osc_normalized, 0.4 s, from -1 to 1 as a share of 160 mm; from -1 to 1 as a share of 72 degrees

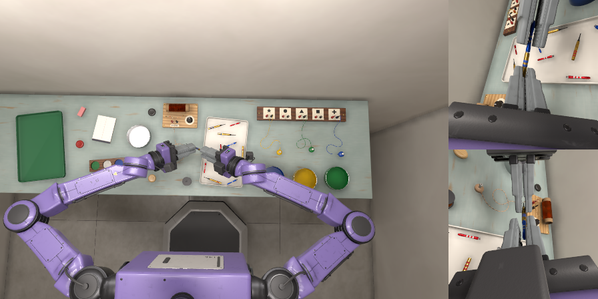R 459 -30 140, 38 77 -51, 71 11 70, 12. L 475 23 120, 38 -80 -47, -79 -2 -61, 6. Base. Camera 341 -89 1169, 13 -1 -99, 2 -100 1

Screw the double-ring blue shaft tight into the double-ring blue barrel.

[0.000, 0.001, 0.005, -0.269, -0.551, 0.365, 0.74, 0.000, 0.000, 0.000, 0.000, 0.000, 0.000, 0.99, 0.000, 0.000, 0.000]
